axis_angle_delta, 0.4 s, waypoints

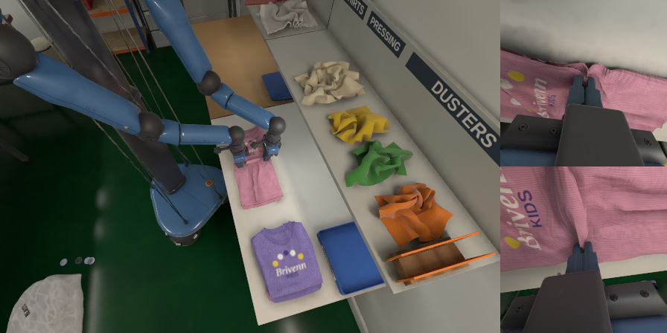R 406 149 28, 0 1 -100, 77 -64 0, 4. L 488 250 33, -11 -13 -99, 77 -64 0, 6. Base. Camera 817 -286 1002, -32 40 -86, 81 59 -3

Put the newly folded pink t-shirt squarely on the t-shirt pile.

right position: -0.1 -0.1 2.4; rotation: 0.76 -0.64 -0.07 0.7; gripper: 0.6
left position: 0.1 0.0 2.2; rotation: 0.81 -0.58 0.02 0.3; gripper: 0.0
base: 0.0 0.0 0.0
